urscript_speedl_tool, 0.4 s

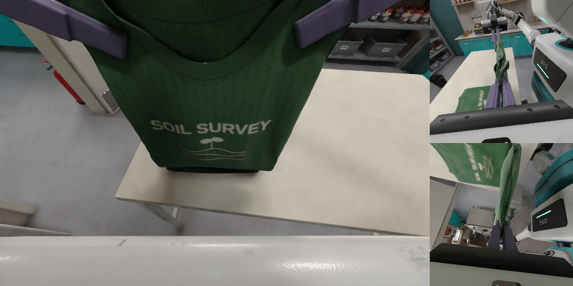R 94 61 189, -84 54 0, 0 0 -100, 7. L -106 71 188, 89 46 0, 0 0 -100, 8. Base. Head 0 55. Camera 1225, 0 82 57, 100 0 0

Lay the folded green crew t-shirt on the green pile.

speedl(in_tool([0.025, -0.017, 0.018, -0.01, 0.02, 0.01]), a=5) # right
rq_move(242) # right
speedl(in_tool([-0.026, -0.015, 0.011, -0.01, 0.00, -0.04]), a=5) # left
rq_move(241) # left
set_base([0.000, 0.000, 0.000])
set_head([0.00, 0.00])
